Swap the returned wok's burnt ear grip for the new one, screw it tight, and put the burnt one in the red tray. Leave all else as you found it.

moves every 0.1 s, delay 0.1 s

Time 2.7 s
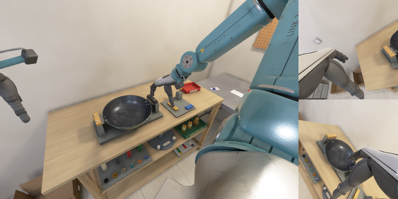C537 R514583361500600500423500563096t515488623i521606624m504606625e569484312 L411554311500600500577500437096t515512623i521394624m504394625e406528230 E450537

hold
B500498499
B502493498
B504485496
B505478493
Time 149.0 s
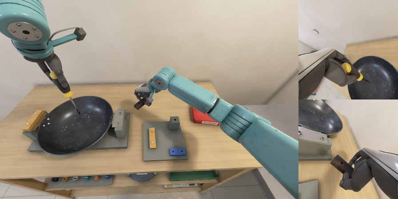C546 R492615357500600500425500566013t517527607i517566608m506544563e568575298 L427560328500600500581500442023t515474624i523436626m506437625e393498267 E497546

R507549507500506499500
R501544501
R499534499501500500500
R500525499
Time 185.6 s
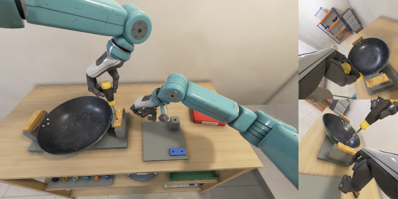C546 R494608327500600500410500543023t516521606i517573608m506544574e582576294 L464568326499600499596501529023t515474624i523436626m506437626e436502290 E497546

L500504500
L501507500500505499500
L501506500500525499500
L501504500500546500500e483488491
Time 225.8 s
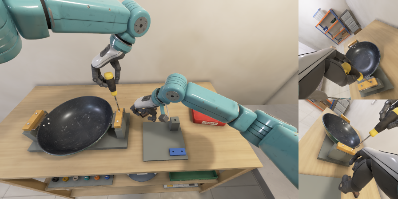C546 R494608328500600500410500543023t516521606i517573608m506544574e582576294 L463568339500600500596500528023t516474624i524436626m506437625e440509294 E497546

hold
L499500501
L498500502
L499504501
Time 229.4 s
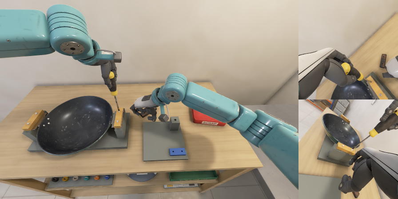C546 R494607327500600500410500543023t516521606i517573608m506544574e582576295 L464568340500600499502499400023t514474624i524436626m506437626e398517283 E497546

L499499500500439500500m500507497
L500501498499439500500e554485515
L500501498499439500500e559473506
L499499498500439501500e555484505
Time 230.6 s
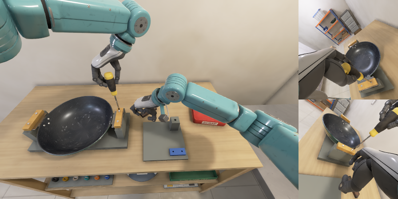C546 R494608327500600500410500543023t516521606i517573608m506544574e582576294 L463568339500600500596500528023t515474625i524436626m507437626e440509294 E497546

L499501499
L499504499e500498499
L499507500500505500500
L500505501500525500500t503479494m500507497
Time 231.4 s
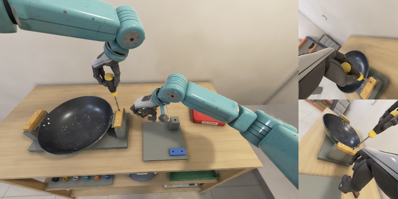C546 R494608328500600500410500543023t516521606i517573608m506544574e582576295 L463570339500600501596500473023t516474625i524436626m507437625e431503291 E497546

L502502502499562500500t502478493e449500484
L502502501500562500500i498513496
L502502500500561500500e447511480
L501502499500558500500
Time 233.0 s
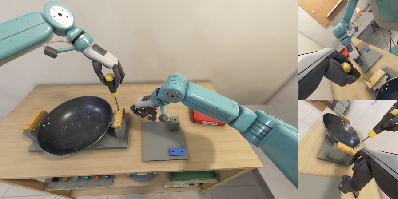C546 R494608327500600500410500543023t516521606i517573608m506544574e582576294 L465569339501600500400501507023t516474624i524436626m506437625e400533288 E497546

L499498501500453501500
L500499500500448500500e476481478
L500499500500450499500
L500499500500451499500
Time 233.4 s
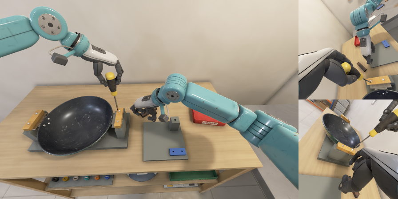C546 R494608328500600500410500543023t516521606i517573608m506544574e582576294 L465569340499600500416499446023t516474624i524436626m506437625e392529281 E497546

L500500501500452499500
L500499501500451499500e513475503
L499499501500447500500
L499499501500444500500
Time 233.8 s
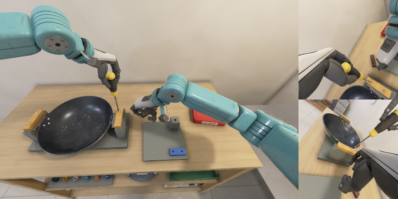C546 R494608328500600500410500543023t516521606i517573608m506544574e582576294 L465569340500600499461499408023t516474624i524436626m506437625e392520279 E497546

L499499501501441500500e540481520
L498500500500440500500
L498499500500439500500
L499501499499439500500e553490517
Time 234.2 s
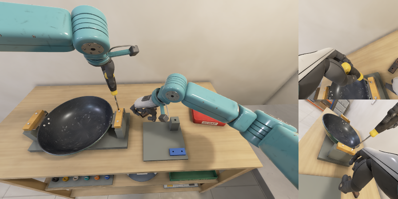C546 R494608328500600500410500543023t516521606i517573608m506544574e582576295 L463568340500600500552500414023t516474624i524436626m506437625e407512287 E497546

L500501498499439501500e557481509
L500499497500439501500
L500499497500440500500e547499507
L500501498500444500500e540504505
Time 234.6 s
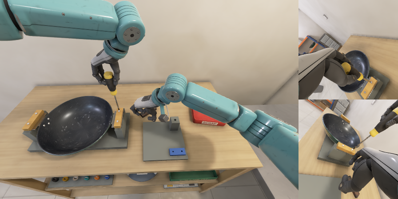C546 R494608328500600500410500543023t516521606i517573608m506544574e582576295 L463568339500600500599500486023t516474624i524436626m506437625e429507293 E497546

L501499499500464500500
Lt501478493m500508497
hold
hold
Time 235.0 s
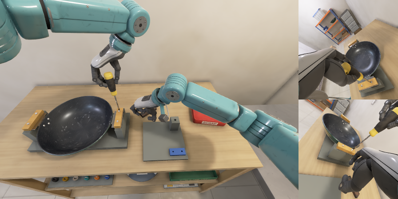C546 R494608327500600500410500543023t516521606i517573608m506544574e582576294 L463568339500600500596500528023t515474624i524436626m506437625e440509294 E497546

hold
L499501501
L498502501
L498505501
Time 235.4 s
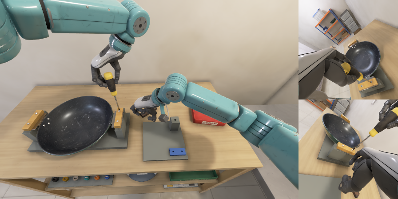C546 R494608327500600500410500543023t516521606i517573608m506544574e582576294 L463568339500600500596500528023t515474624i524436626m506437626e439509294 E497546

L499507501500505500500t502479494
L500506502501525500500
L501504502501546500500e477483491
L501503502500558500500e468480487
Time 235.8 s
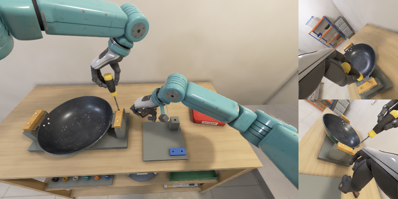C546 R494608328500600500410500543023t516521606i517573608m506544574e582576295 L462570339500600500599500514023t515474624i524436626m506437625e437509294 E497546

L502503502499561500500
L503503501499562500500
L502503500500562500500e450498483
L502503500500562500500
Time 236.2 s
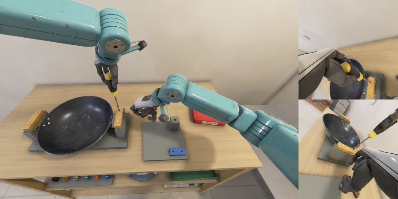C546 R494608328500600500410500543023t516521606i517573608m506544574e582576295 L463570340500600500568500427023t515474624i524436626m506437625e421502288 E497546

L502503499500561500500e449512481
L502503499500559500500
L501503498499556500500
L500503499500551500500e470521488
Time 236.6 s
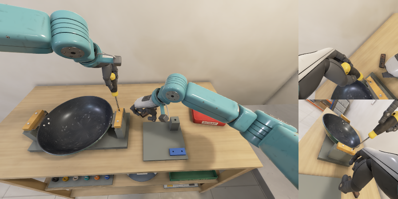C546 R494608328500600500410500543023t516521606i517573608m506544574e582576295 L464570340500600500499500400023t515474624i524436626m506437625e401506280 E497546

L500503500500547499500
L500503500500545499500
L500503500500545500500e491536507
L500503499500547500500t503479494e499549515
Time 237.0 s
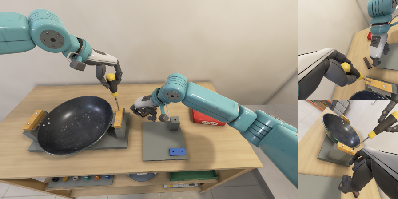C546 R494608327500600500410500543023t516521606i517573608m506544574e582576295 L465570340500600500435500424023t515474624i524436626m506437625e392515277 E497546

L499503499499550500500e510549520
L499504500499555500500
L500502499499549500500
L500498499
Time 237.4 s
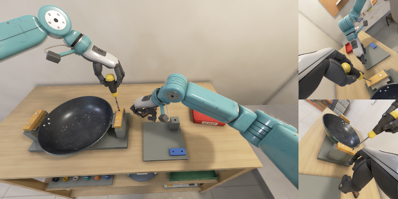C546 R494608328500600500410500543023t516521606i517573608m506544574e582576295 L465570340500600500400500494023t515474624i524436626m506437625e396532285 E497546

L499495500500497500500
L499495501500469500500
L499498500500452501500
L500500500500449500500
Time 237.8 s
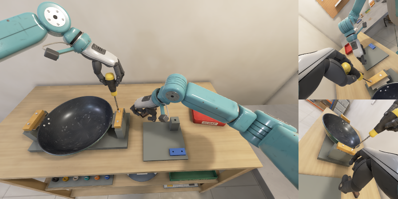C546 R494608328500600500410500543023t516521606i517573608m506544574e582576294 L465569340500600500401500488023t515474624i524436626m506437625e396533286 E497546

L501499500501450499500
L500499501500451499500e494480491
L500499501500452499500
L500499501500451500500e513475504
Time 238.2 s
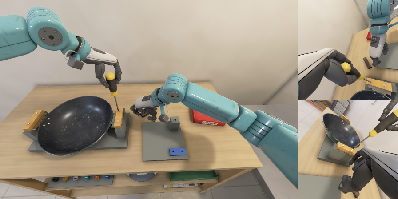C546 R494608327500600500410500543023t516521606i517573608m506544574e582576294 L464569340500600500440500420023t515474624i524436626m506437625e390525279 E497546

L500499501500447500500
L499499501500443500500
L499500501500441499500e540481520
L498500501501440500500
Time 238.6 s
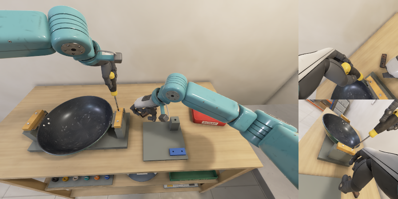C546 R494608327500600500410500543023t516521606i517573608m506544574e582576295 L464568340500600500513500401023t515474624i524436626m506437625e398517283 E497546

L498500500500439500500
L499501498499439500500e554485515
L499501497499439500500e560474507
L499499498500439501500e554484505
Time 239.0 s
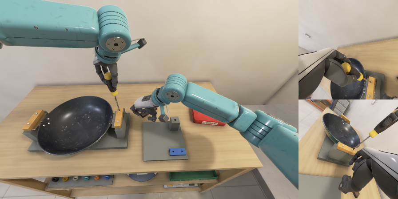C546 R494608327500600500410500543023t516521606i517573608m506544574e582576294 L463569340501600500578499438023t515474624i524436626m506437625e418511291 E497546

L500499498500440501500e546503508
L500500497500446500500e539505506
L500500498500467500500
L501499500500488500500
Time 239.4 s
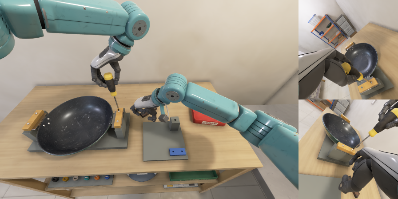C546 R494608327500600500410500543023t516521606i517573608m506544574e582576294 L463569339500600500597500524023t515474624i524436626m506437625e438508294 E497546

hold
L500500500
hold
L500502500
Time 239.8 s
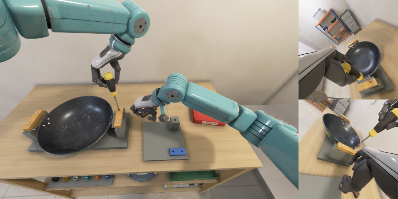C546 R494608327500600500410500543023t516521606i517573608m506544574e582576294 L463569339500600500596500528023t515474624i524436626m506437625e440508294 E497546

L500506500500502500500
L500507501500516500500
L500504502500539500500e481485492
L500504502500555500500e470480488
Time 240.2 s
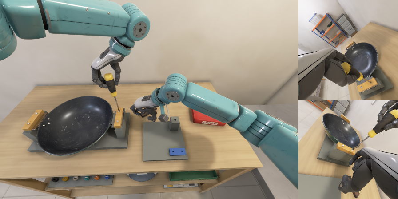C546 R494608328500600500410500543023t516521606i517573608m506544574e582576295 L463570339500600500599500513023t515474624i524436626m506437625e439508294 E497546

L501504502500560500500e461483486
L502503501499561499500e456488485
L502503501499562500500
L501503500500562500500t504479494
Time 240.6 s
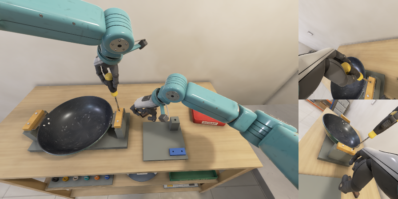C546 R494608328500600500410500543023t516521606i517573608m506544574e582576295 L463570340500600500575500433023t515474624i524436626m506437625e424501288 E497546

L501503500500562500500e446510481
L501503499500560500500
L501503499500557500500
L501503499499553500500e466521487
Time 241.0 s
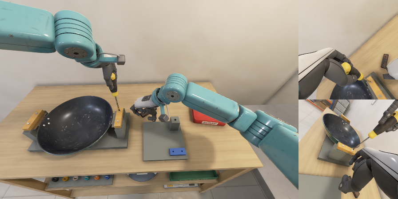C546 R494608327500600500410500543023t516521606i517573608m506544574e582576295 L464570340499600500497500400023t517474624i524436626m506438625e403504281 E497546

L500503500499548500500
L500503500500544499500
L500503500500544499500e486536504
Re500500499 L499503500500545500500t501478494m500507498e493547512
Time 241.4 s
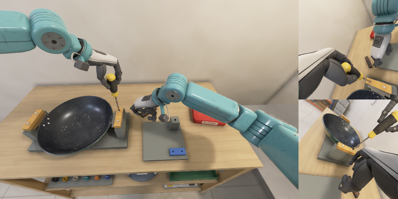C546 R494608327500600500410500543023t516521606i517573608m506544574e582576295 L465570340500600500435500424023t517474624i524436626m506438625e393513277 E497546

L499503500500547500500e503551517
L499504500499551500500
L499504499499555500500t502479494
L500500499500540500500
